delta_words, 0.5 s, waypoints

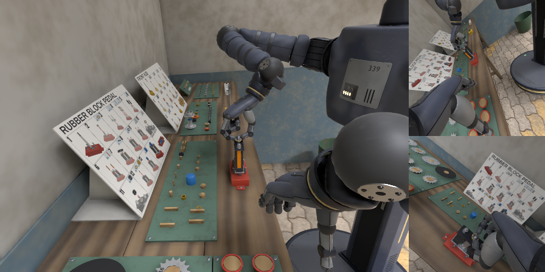R 77 323 649, -1 99 -14, -99 -3 -13, 6, tips 18 31 107, 18 61 108, 7 44 64, -10 43 57, -22 41 52. L 133 306 283, -1 100 0, 20 0 -98, 96, tips 15 12 123, 21 -106 124, 4 -106 125, -13 -107 122, -28 -104 102. Base. Camera 447, -3 42 91, 100 7 0

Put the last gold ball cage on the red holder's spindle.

R down 3 close 3t500501499i500498499m500500500r500500500l500500500 L right 0 B500500500
